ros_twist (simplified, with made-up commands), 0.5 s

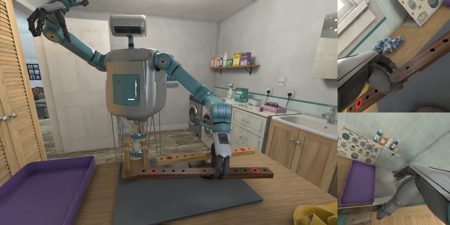R 469 -57 570, 0 0 -100, 100 0 0, 96, tips 15 -12 123, 21 106 124, 4 106 125. L 421 586 96, 3 -9 -100, -92 -38 0, 30, tips 15 -24 124, 25 -68 125, 6 -69 125. Base. Camera 914 590 431, -91 -34 -25, -35 94 0

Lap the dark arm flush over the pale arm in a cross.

right_twist: {linear: {x: 0.000, y: 0.000, z: 0.000}, angular: {x: 0.00, y: 0.00, z: 0.00}}
right_gripper: {position: 0.096}
right_thumb: {thumb_x: 0.000, thumb_y: 0.000, thumb_z: 0.000}
right_index: {index_x: 0.000, index_y: 0.000, index_z: 0.000}
right_middle: {middle_x: 0.000, middle_y: 0.000, middle_z: 0.000}
left_twist: {linear: {x: -0.045, y: 0.054, z: 0.036}, angular: {x: 0.00, y: -0.01, z: -0.72}}
left_gripper: {position: 0.015}
left_thumb: {thumb_x: 0.001, thumb_y: -0.002, thumb_z: -0.001}
left_index: {index_x: 0.000, index_y: 0.000, index_z: 0.000}
left_middle: {middle_x: 0.000, middle_y: 0.000, middle_z: 0.000}
cmd_vel: {linear: {x: 0.000, y: 0.000}, angular: {z: 0.000}}
